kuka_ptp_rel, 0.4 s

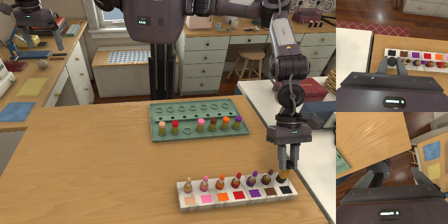R joints -16 140 24 107 -73 45 132, 444 -322 1184, 0 0 -100, 0 -100 0, 110. L joints 102 61 -121 66 -41 -1 -64, 661 540 982, 54 17 -82, 30 -96 0, 25. Torso joints 771. Base. Camera 1072 242 1500, -74 -13 -66, -18 98 1

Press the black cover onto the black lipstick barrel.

R: PTP_REL {A1 0.07, A2 -0.04, A3 -0.04, A4 0.04, A5 -0.02, A6 0.00, A7 -0.03}
L: PTP_REL {A1 -0.54, A2 -0.95, A3 0.17, A4 -1.20, A5 0.16, A6 0.41, A7 0.11}
L: GRIP(1.2)
